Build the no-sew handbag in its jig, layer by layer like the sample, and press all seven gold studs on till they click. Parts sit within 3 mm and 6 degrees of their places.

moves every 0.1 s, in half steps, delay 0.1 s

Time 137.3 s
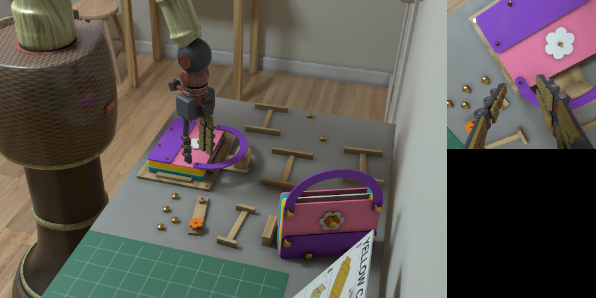C534 R483715556500600501569499572052e440554584

R498506394498492500500
R498508394498492498500
R498508396498492498500
R498508402498494500500
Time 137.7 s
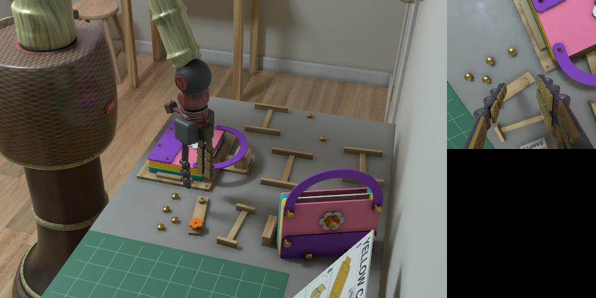C534 R483717533500600501564499577052e438560571

R498506413496496501500
R498504435496496499500
R500502459
R500498482
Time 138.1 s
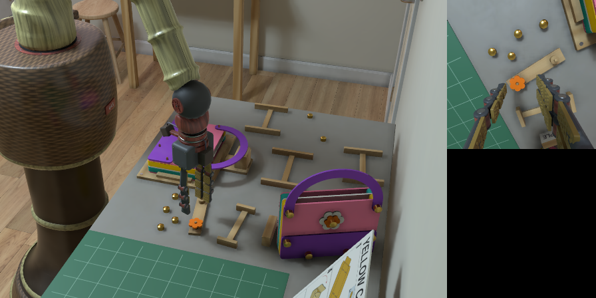C534 R483719513500600501561499579052e437567561

hold
hold
hold
R498496502500500500500
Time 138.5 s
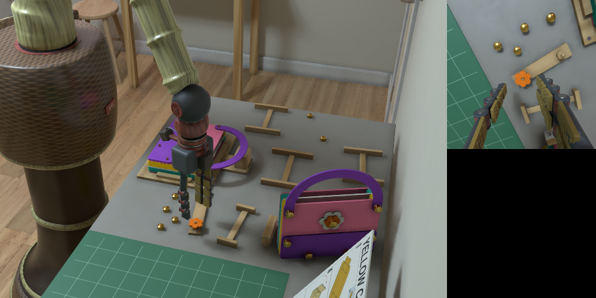C534 R483719511501600500561500579052e437568560

R498506502
R501524504
R502538508500500502500
R501540506
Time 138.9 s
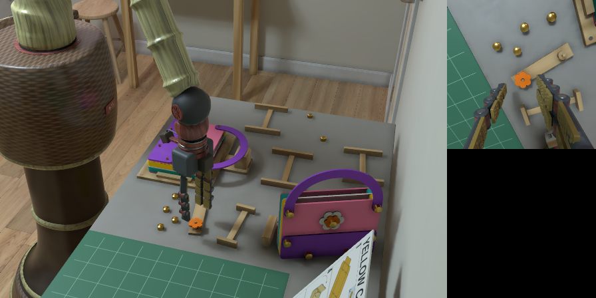C534 R483722511500600500561500579052e438570559

R499534504
R497524503
R497512503
R498502502
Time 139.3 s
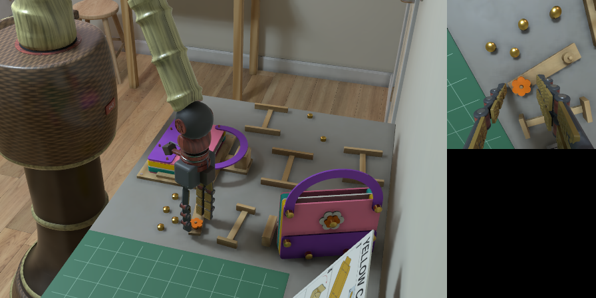C534 R483730511499600500561500579052e440577558

hold
hold
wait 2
R501496504
hold
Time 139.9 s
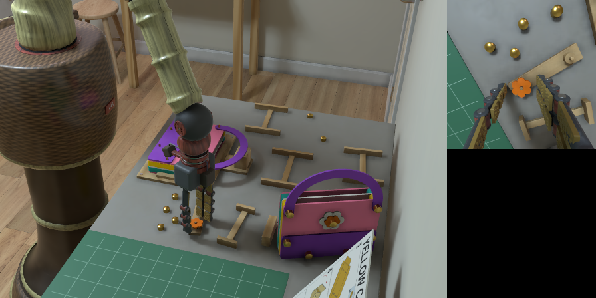C534 R483731511500600500561500579052e440577558

hold
hold
R498496502500500500476
hold
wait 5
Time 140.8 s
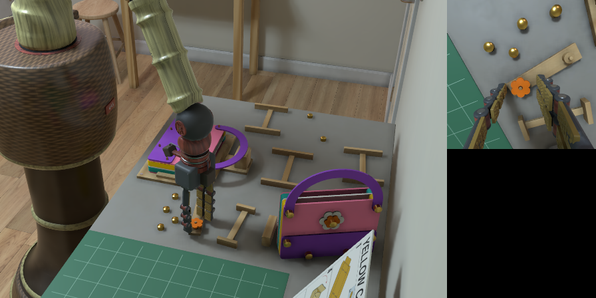C534 R484731512499600500561500579052e440577558

hold
hold
hold
hold
